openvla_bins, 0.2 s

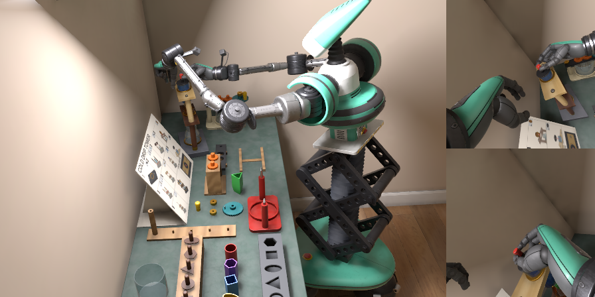R -176 -318 2095, -87 40 -30, -48 -51 71, 4, tips 15 33 124, 16 60 125, 7 44 65, -10 42 57, -21 41 52. L -213 -268 1946, 0 75 66, 42 60 -68, 32, tips 15 -23 124, 24 -70 125, 6 -70 125, -10 -41 66, -21 -39 60. Base. Camera 1226, -8 -84 -54

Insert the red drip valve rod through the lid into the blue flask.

129 131 130 128 128 128 0 128 128 128 128 128 128 128 128 128 128 128 128 128 128 128 128 128 128 128 128 128 85 128 128 128 128 128 128 128 128 128 128 128 128 128 128 128 128 128 128
